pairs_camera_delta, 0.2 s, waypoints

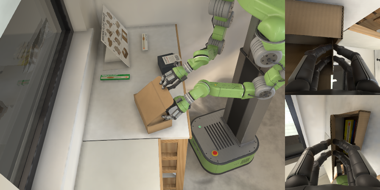R 119 -53 1493, -77 58 27, 55 40 73, 0, tips 18 -8 147, 18 7 147, -18 7 147, -18 -7 147. L 121 113 1459, -77 59 24, 36 72 -59, 0, tips 18 6 146, 18 -7 146, -18 -6 147, -18 7 146. Base. Camera 1302, -8 -64 -76

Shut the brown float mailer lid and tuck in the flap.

R: position x=+0 y=+0 z=+0 thumb thumb_x=+0 thumb_y=+17 thumb_z=-8 index index_x=+0 index_y=-20 index_z=-12 middle middle_x=+0 middle_y=-24 middle_z=-13 ring ring_x=+0 ring_y=+22 ring_z=-13 | L: position x=+0 y=+0 z=+0 rotation rx=+0.1 ry=-0.1 rz=+0.0 thumb thumb_x=+0 thumb_y=-17 thumb_z=-9 index index_x=+0 index_y=+22 index_z=-13 middle middle_x=+0 middle_y=+24 middle_z=-13 ring ring_x=+0 ring_y=-23 ring_z=-12 | base forward=+0 left=+0 turn_left=+0.0
